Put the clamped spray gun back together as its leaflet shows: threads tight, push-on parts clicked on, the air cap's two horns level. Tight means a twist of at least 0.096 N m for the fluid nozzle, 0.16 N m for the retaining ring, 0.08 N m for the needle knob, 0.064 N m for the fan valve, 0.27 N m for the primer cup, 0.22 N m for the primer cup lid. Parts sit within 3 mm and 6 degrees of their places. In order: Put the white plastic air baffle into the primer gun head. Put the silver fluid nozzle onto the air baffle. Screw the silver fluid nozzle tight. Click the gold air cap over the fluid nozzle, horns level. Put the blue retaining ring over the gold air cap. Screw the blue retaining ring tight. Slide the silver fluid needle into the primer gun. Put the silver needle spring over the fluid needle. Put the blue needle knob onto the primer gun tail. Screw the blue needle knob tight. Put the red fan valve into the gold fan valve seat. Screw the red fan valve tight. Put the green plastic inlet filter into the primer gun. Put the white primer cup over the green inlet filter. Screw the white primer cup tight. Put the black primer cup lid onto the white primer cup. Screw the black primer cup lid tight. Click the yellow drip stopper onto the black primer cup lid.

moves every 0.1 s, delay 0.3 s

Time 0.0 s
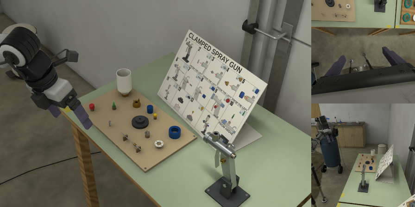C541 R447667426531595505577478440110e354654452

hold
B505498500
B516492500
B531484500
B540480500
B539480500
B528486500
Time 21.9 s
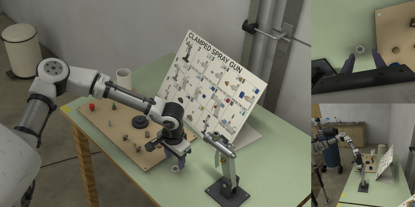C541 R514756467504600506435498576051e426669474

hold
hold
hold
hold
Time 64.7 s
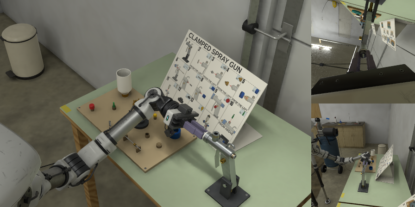C541 R536716460564500423569543558018e431746453

R500500500520500477500
R500500500517500480500
R500500500507500491504
R500499500501500498504
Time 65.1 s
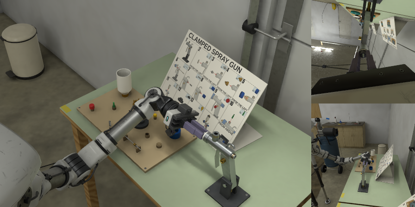C541 R536716460564501423573531561018e431746453

hold
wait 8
R500499500504500496500
R500499500507500492500
R500499500506500493500
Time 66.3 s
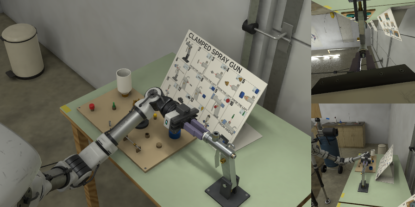C541 R536716460564500423576515563017e432746452

hold
hold
R500499499503500495500
R500499500506500492500
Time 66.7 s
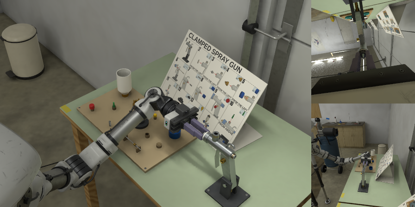C541 R536716460564501423577505564016e433746452

R500499500505500493500
hold
hold
R499499499514500484500
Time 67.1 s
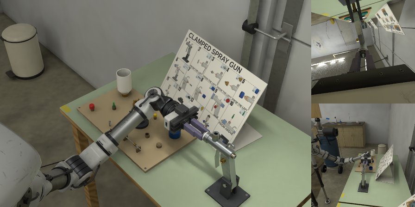C541 R536716460564501423577497564016e433747452

R499499499527500468500
R499499499535500459500e504502497
R500499500500500500504
R500500500487500516490
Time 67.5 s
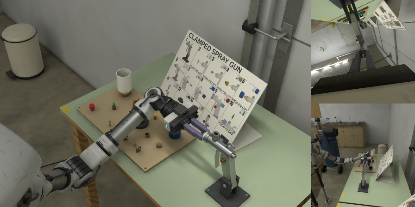C541 R536716460564501423575479563017e433747451

R500501500488500514491
R500501500500500500500
hold
hold
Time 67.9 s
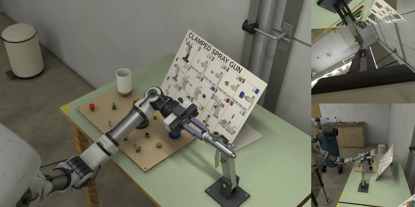C541 R536716460564500423573471561017e434747451

R500501500507500492504
R500501500518500480500
R500501500520500478500
R500500500512500486500
R499499500504500495490
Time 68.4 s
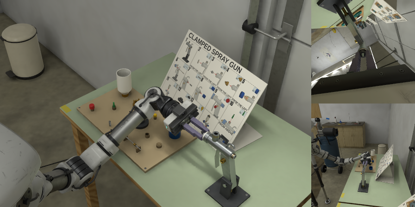C541 R536716460564500423573467560017e434747451

hold
hold
hold
hold
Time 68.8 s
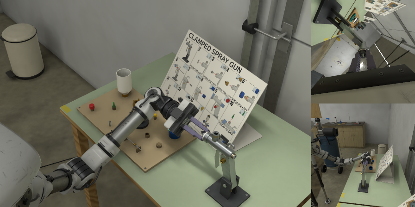C541 R536716460564501423564444553019e435748450

R500499499500500499514
hold
hold
R499499500
hold
R500500500500500500500
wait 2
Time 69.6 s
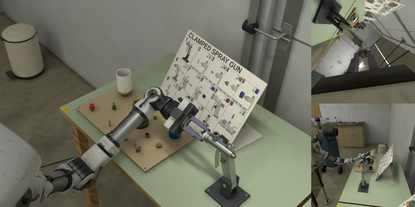C541 R536716460564500423563443553032e435748450

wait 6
R500501500
hold
hold
hold
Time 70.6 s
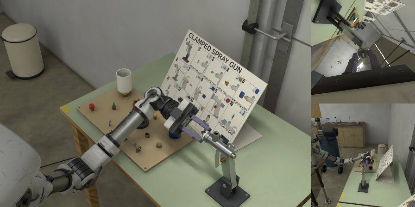C541 R536716460564500423563443553032e435748450

R496500505
R492500510
R486500517502500501500
R483501520505500502500
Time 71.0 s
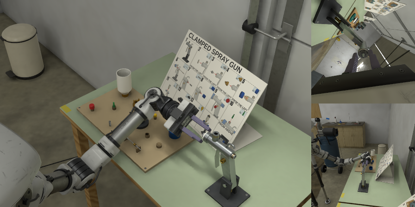C541 R536716460564501423563443553032e435748450

R481503526514498506500
R481506530523497510504
R480507535534496515500e482467530
R478510540541495518506
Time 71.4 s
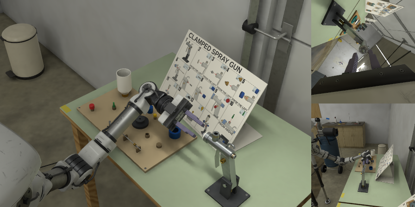C541 R531716467564505424564442550032e433746452

R475511545545494521500
R473511549545495522508
R470511552543497523500
R467512555541498523503e481464517
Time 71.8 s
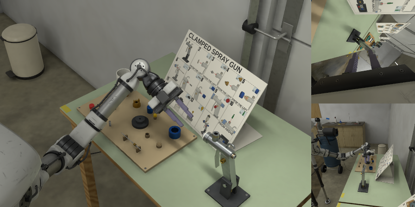C541 R523720482563551442574438525036e427735463

R463513558537501523500e481466514
R460514561532504522503e483471511
R458516560524508521500e487474509
R457519558516511520500
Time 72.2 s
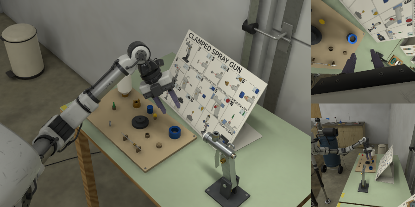C541 R511725503542590487590457496043e420720471

R456521555507514518500
R458523550500516515500
R464523540495515511500
R471523530492513508500
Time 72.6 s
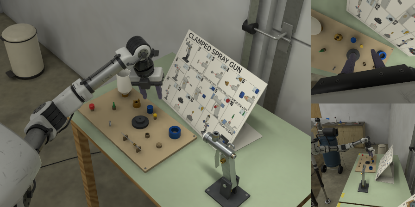C541 R494732527515598513596488476046e414709475

R481523519493509505500
R490522510495506503500
R497519503
R500515500
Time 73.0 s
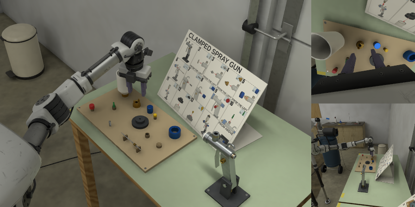C541 R480740543502600504591500458046e417702476

R501510500
R501505500
hold
hold
